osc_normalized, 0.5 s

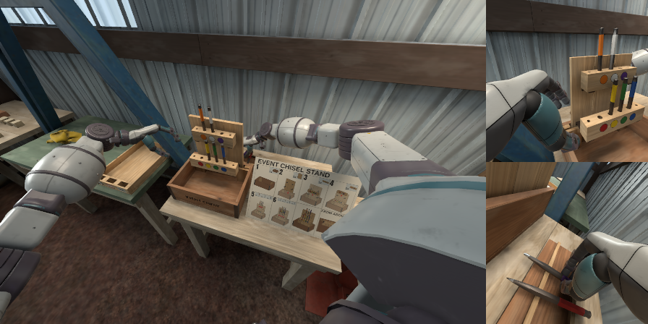R 790 -467 36, 12 8 -99, 80 59 14, 7, tips 21 44 153, 29 72 154, 5 71 155. L 810 -77 259, -30 -56 -77, -53 77 -36, 69, tips 21 -13 153, 30 -102 154, 6 -103 154. Base. Head -32 44. Camera 121 -44 735, 61 -38 -69, -53 -85 0

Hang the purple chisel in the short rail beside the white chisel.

[-0.022, -0.006, 0.457, -0.051, -0.081, 0.045, 1.00, 0.000, -0.035, 0.014, 0.007, 0.017, 0.013, 0.000, 0.009, 0.010, 0.000, 0.000, 0.000, 0.000, 0.000, 0.000, -0.16, 0.000, 0.000, 0.000, 0.000, 0.000, 0.000, 0.000, 0.000, 0.000, 0.000, 0.000, 0.000, 0.000, 0.000]
